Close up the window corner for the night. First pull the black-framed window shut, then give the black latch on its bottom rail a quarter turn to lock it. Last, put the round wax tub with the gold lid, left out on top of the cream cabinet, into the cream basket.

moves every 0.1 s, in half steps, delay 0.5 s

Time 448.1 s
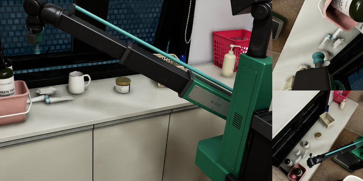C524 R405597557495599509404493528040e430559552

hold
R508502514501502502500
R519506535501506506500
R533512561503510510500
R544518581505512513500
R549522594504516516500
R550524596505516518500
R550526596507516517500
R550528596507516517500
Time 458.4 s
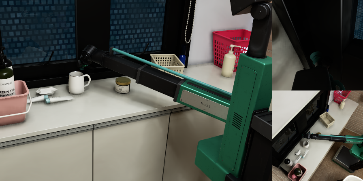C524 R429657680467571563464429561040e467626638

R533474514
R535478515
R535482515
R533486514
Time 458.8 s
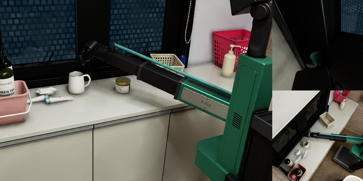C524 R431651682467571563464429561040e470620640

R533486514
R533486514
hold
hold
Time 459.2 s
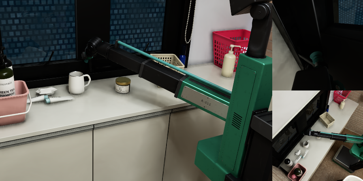C524 R435648684466571562464429561040e473618641

R520486507
R511486499
R508480486
R512472473
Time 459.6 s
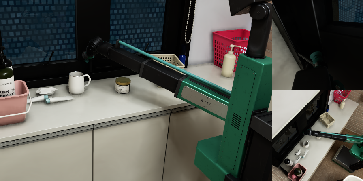C524 R435648684466571562464429561040e474618641

R525466459
R540464448497498499500
R551474447488496495500
R557488453477492492500
R566496462470490491500
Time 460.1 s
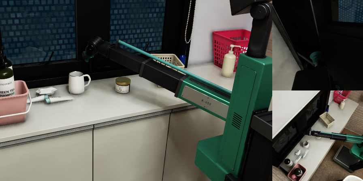C524 R435647683467571563465429561040e473617641

R578500467467490490500
R580502470467490490500
R581506469466488489500
R581510469467490490500
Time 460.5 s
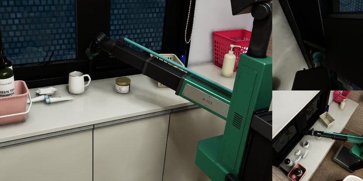C524 R443640674467573560463432563040e480611633

R579514473472494490500
R576522472482498492500
R573528472490500494500
R565530474494502494500
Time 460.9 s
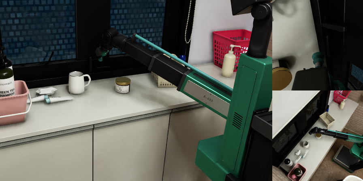C524 R460640665469588536452453574040e497605635

R550528479497502495500
R542528484497502495500
R536522487
R519510494
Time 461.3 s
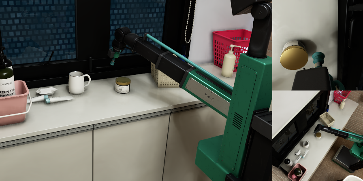C524 R477644659474595519447469579040e511607635

R505504497499500498500
hold
hold
R502514499497500495460
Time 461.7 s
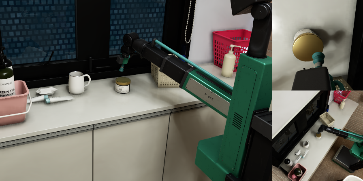C524 R488650654477596517447473580040e519611631

R502528499492500489500
R500534500490500485500
R500530500491500487500
R501526497493500490500
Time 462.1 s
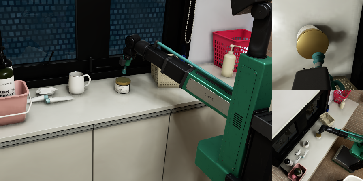C524 R489651653478596516446474580040e519612631

R501526497493500492500
R500522500
R498518501
R500510500
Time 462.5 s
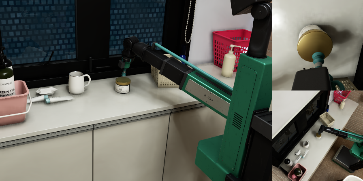C524 R490657653486598511445483582000e515616634

hold
hold
R500502500
R500486500502500504500
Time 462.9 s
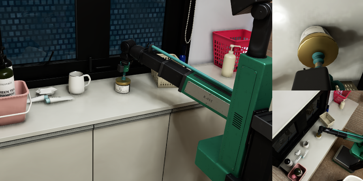C524 R490662653490599507444489582000e514619635

R500466500503500505500
R503442501506500506500
R504424503507500508500
R505418504507500508500
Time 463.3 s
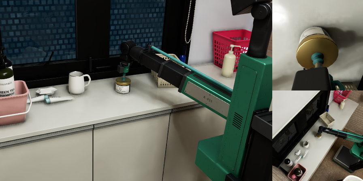C524 R490662653491599507444489582000e514620635

R506414503505500509500
R509410504507502510500
R515408510507502510500
R528416521507502510500
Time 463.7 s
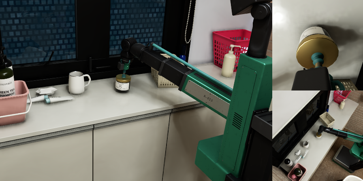C524 R490654653487599510445485582000e516611634

R545426532507502510500
R562442543504510507500
R573456551501520502500
R579474557500522500500
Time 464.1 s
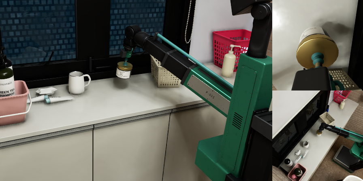C524 R491638654482597514446478581000e518599633

R582486558500520500500
R581494556500518500500
R578498555499516498500
R577500554499516498500
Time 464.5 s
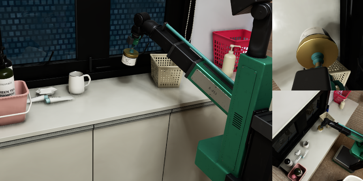C524 R500622660476595519451471582000e528587637

R574498553500516500500
R577498554502516499500
R576498552502516499500
R573500551499516498500
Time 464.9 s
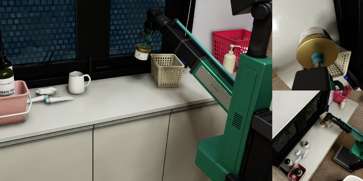C524 R517618673479595522463472589000e542584646

R568504550497516499500
R553516539494512497500
R540528528490508494500
R518520513493502495500
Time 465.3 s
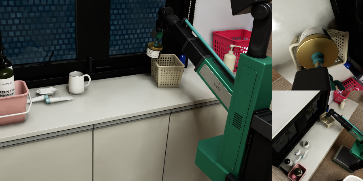C524 R536618686483596524475472593000e558584657

R504506503
hold
R502498499
hold
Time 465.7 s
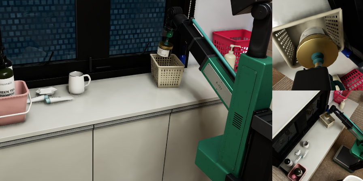C524 R549621695487597522484476596000e567586666

R500498500
R501514497499500498500
R506542494495502496500
R509568495493502495500
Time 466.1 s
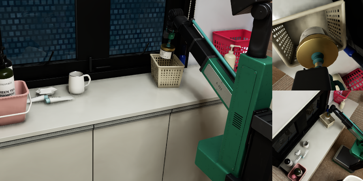C524 R551623696489597520484479596000e567587667

R507582496492500498500
R505584497494500497500
R504582498496500497500
R502574499496500497500
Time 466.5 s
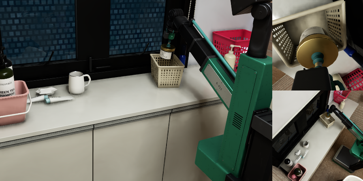C524 R551624696490598519484479597000e567588667

R500562500496500497500
R500550500497500499500
R500538500
R502528499
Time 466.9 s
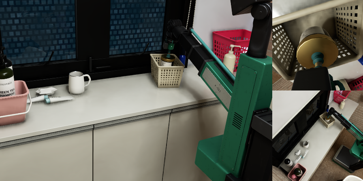C524 R553641695493599514484485598000e567602668

R500522500
R500514500
R500506500
hold
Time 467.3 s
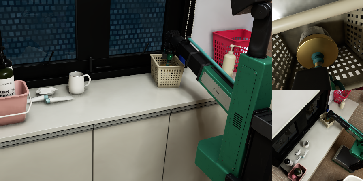C524 R553657695494599511484488598000e567616668

hold
R502504499500500500530
hold
hold
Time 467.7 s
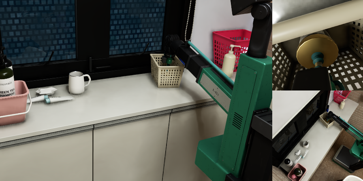C524 R553661695494599511484488598000e567619668

hold
R500500500500500500500
hold
hold
hold
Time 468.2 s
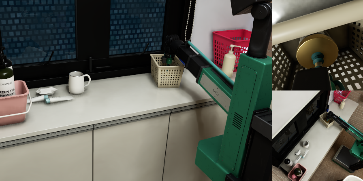C524 R553661695494599511484488598040e567619669

R500498500
R500494500
R500480500
R500458500503500501500
R500436500506500503500
R500422500510500506500
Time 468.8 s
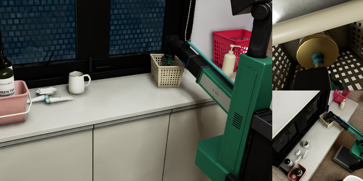C524 R553661695494599511484488598040e567619668

R502414499510500506500
R503410496513500507500
R506412490513500507500
R508418482513500507500
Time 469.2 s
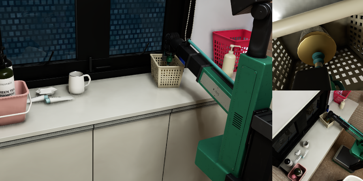C524 R553656695494599512484488598040e567615668

R511428478513500507500
R511442478510500506500
R509460484506500503500
R503482494
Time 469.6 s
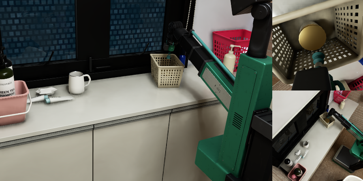C524 R553636695489597521485478596040e570597663

R500496500
hold
hold
hold
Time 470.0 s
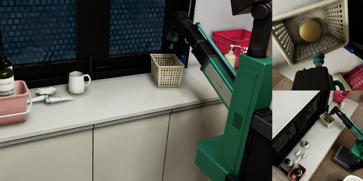C524 R555621690485595529486469594040e573587656

hold
hold
hold
hold
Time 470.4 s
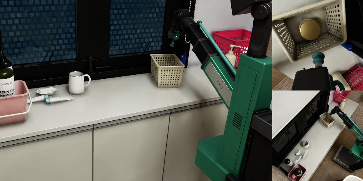C524 R555620690485594529486469594040e573586656

hold
hold
hold
hold
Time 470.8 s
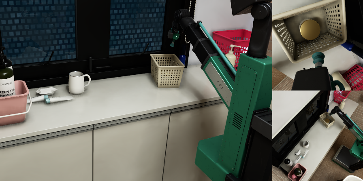C524 R555620690485594529486469594040e573586656

hold
hold
hold
hold
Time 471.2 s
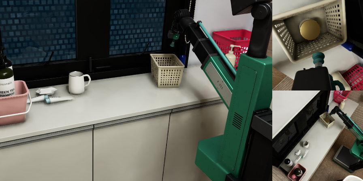C524 R555620690485594529486469594040e573586656

done
